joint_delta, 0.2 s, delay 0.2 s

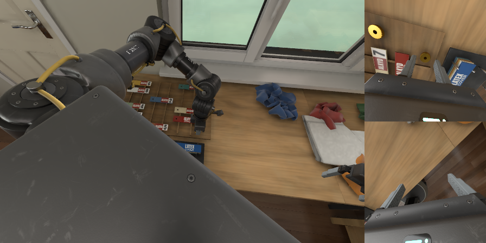R joints 91 45 -111 96 -70 -1 141, 517 -357 895, 0 0 -100, 0 -100 0, 110. L joints 78 27 -116 107 -62 -20 110, 422 203 783, 0 0 -100, -84 -55 0, 46. Torso joints 782. Head 40 60. Camera 101 43 1461, 38 32 -87, 64 -77 0

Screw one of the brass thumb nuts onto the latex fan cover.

L485498498482511494483500 E499500
